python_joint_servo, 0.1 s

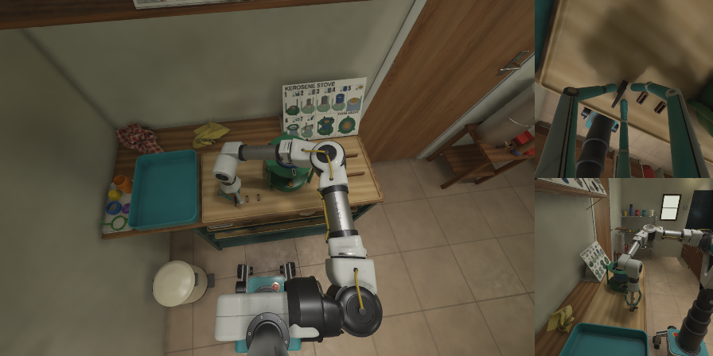R joints 98 4 -111 83 -83 71 -20, 473 133 46, 1 0 -100, 11 -99 0, 30, tips 0 -21 200, 18 11 200, -18 11 200. Torso joints 339. Base. Camera 80 -5 1044, 44 -1 -90, -3 -100 0
arm.servo_j([1.709, 0.074, -1.930, 1.445, -1.443, 1.237, -0.343])
arm.gripper.move(0.030)
arm.move_thumb(0.000, -0.021, 0.200)
arm.move_index(0.018, 0.011, 0.200)
arm.move_middle(-0.018, 0.011, 0.200)
torso.move(0.339)
base.move(0.000, 0.000, 0.000)

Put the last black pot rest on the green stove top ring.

arm.servo_j([1.692, 0.072, -1.937, 1.433, -1.447, 1.227, -0.348])
arm.gripper.move(0.023)
arm.move_thumb(0.000, -0.020, 0.200)
arm.move_index(0.017, 0.010, 0.200)
arm.move_middle(-0.017, 0.010, 0.200)
